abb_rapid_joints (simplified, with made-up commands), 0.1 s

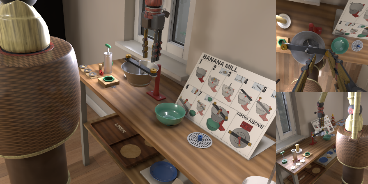R joints 19 10 39 100 0 30 158, 494 -161 272, 1 0 -100, 5 -100 0, 44. Torso joints 416. Base. Camera -289 -885 665, 62 62 -48, 73 -69 5
MoveAbsJ [19.2,10.1,38.6,100.2,0.2,30.3,157.6], v10, fine, tool0;
g_MoveTo 43.9;
Set_torso [416.2];
Set_base [0.0,0.0,0.0];

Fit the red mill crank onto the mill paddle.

MoveAbsJ [12.7,9.5,38.7,100.8,0.1,30.3,149.6], v300, fine, tool0;
Set_base [0.0,0.1,0.0];
